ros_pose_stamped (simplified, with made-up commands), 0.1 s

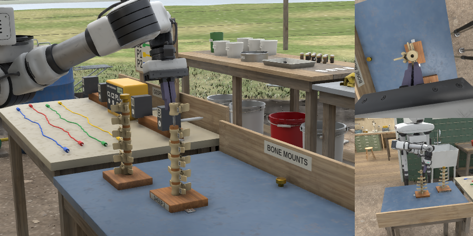R 649 -49 261, -4 -28 -96, -99 11 0, 3. Base. Camera -126 -1349 546, 51 83 -21, 85 -53 -3
pose: {position: {x: 0.6490, y: -0.0493, z: 0.2608}, orientation: {x: 0.659, y: -0.739, z: 0.093, w: 0.108}}
gripper: {position: 0.0027}
base: {forward: 0.0000, left: 0.0000, turn_left: 0.000}

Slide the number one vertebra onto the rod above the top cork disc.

pose: {position: {x: 0.6490, y: -0.0493, z: 0.2578}, orientation: {x: 0.659, y: -0.739, z: 0.093, w: 0.107}}
gripper: {position: 0.0003}
base: {forward: -0.0001, left: -0.0001, turn_left: 0.000}
